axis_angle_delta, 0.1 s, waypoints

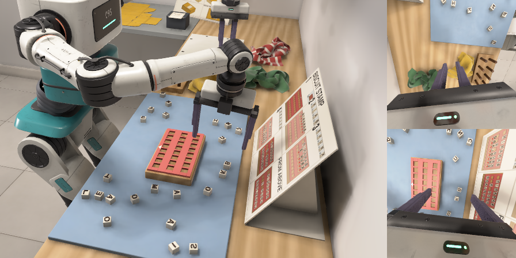R 549 -237 120, -7 17 -98, 100 -5 -8, 128. L 502 226 202, 0 0 -100, -97 -23 0, 27. Base. Camera 601 -1035 664, -13 83 -55, 98 19 5

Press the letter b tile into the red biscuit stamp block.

right position: 2.7 1.0 1.1; rotation: -0.76 -0.24 -0.61 11.9
left position: 0.0 0.0 0.0; rotation: -0.02 0.01 -1.00 0.5
base: 0.1 0.0 0.0
